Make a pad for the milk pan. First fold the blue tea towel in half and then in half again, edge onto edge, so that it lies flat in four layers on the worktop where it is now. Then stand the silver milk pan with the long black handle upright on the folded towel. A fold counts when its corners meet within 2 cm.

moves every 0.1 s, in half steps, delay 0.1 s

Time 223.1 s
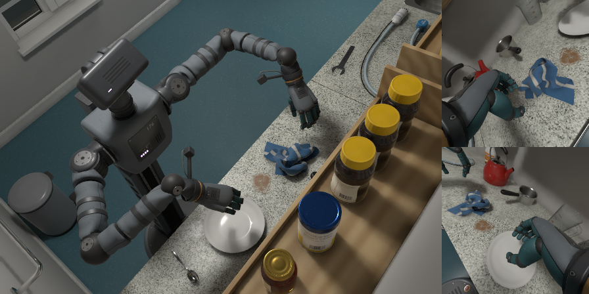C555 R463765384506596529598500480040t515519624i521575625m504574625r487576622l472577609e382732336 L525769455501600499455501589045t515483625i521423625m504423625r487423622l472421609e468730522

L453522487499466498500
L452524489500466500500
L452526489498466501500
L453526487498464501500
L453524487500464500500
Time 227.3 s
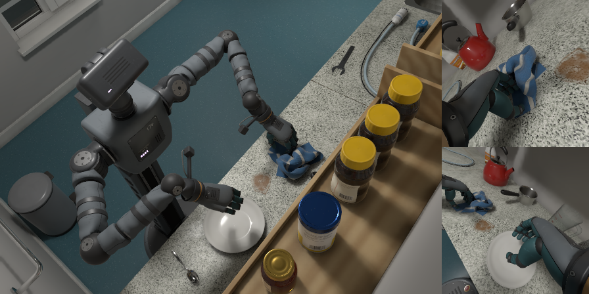C555 R463765384506596529598500480040t515519624i521575625m504574625r487576622l472577609e382732336 L509795445501600499414502550038t515479624i521427625m504426625r487426622l472424609e469733522

hold
L496502501
hold
L496504501t500501500
Lt500498500i500502500m500502500r500502500l500503500
Lt500495500i500504500m500505500r500505500l500506500
Lt500496500i500504500
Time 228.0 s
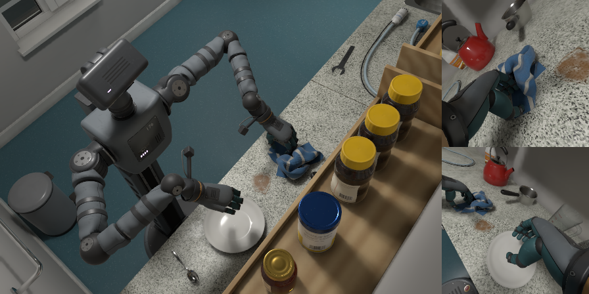C555 R463765384506596529598500480040t515519624i521575625m504574625r487576622l472577609e382732336 L509795445501600499414502550037t515479624i521427625m504427625r487427622l472425609e469733522

Lt500496500i500504500m500505500r500505500l500506500
Lt500496500i500504500m500505500r500505500l500505500
L497502500i500504500m500505500r500505500l500505500
Lt500496500i500504500m500505500r500505500l501505500
Lt501496500i500505500m500505500r500505500l501505500
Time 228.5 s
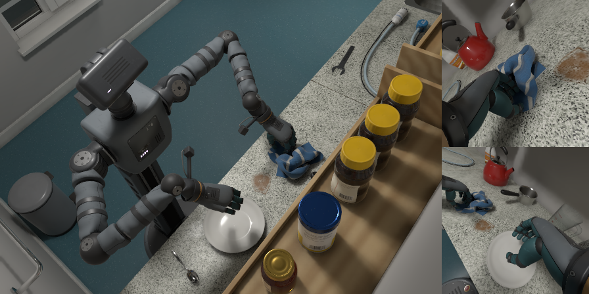C555 R463765384506596529598500480040t515519624i521575625m504574625r487576622l472577609e382732336 L509795445501600499413501550026t514475624i521434625m504435625r487435622l472434609e469733522

Lt501495500i500505500m500505500r500505500l500505500
Lt501495500i500505500m500505500r500505500l500504500
L498504501t500495500i500505500m500505500r500505500l500505500
Lt500495500i500505500m500505500r500505500l500505500
Lt500495500i500505500m500505500r500505500l500505500
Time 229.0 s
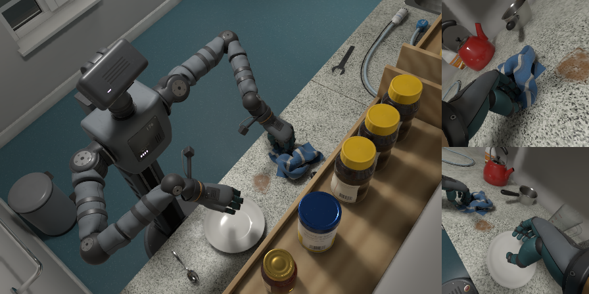C555 R463765384506596529598500480040t515519624i521575625m504574625r487576622l472577609e382732336 L509795445501600499414502550013t515470625i521441626m504443625r487443622l472441609e469733522

Lt500494500i500506500m500505500r500506500l500505500
Lt501494500i500506500m500505500r500506500l500505500
L496504501t501493500i500506500m500505500r500506500l500505500
Lt501497500i500507499m500506500l500504500
L496504501t501491498m500502499r500503500
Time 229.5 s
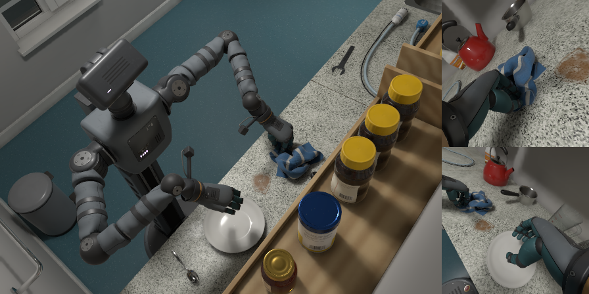C555 R463765384506596529598500480040t515519624i521575625m504574625r487576622l472577609e382732336 L509795445502600499414502550003t515466626i521446626m504450626r487451622l472449609e469733522

Lt502475491i499514495m501506497
Lt504462483i498520491m501509495
Lt505458478i497523489m501511494
hold
L497504502t505459478
